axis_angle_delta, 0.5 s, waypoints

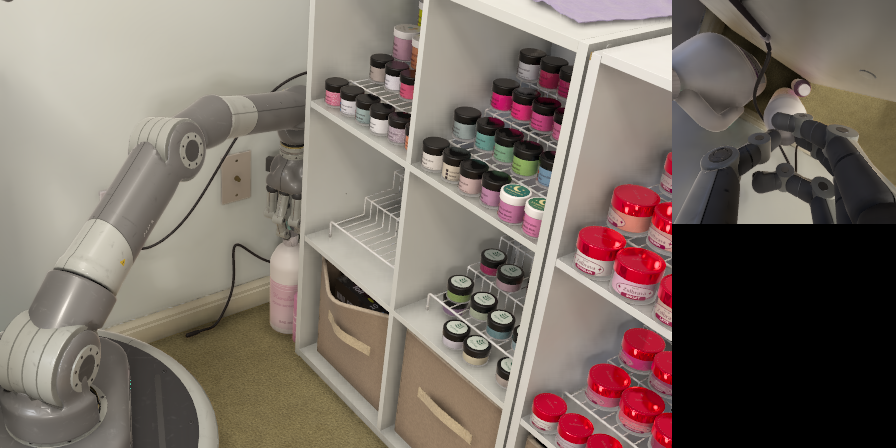R 522 568 265, 1 0 -100, -63 -78 -1, 17, tips 0 -16 175, 30 -6 165, 0 25 178, -30 -23 136. Camera 202 -1035 1247, 22 83 -51, 97 -22 6

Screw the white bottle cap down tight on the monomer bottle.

position: -0.1 0.2 0.7; rotation: -0.02 0.01 1.00 19.5; gripper: 1.7; thumb: 0.0 -0.3 0.1; index: 0.0 0.1 0.1; middle: 0.0 -0.4 0.0; ring: 0.0 0.0 0.1
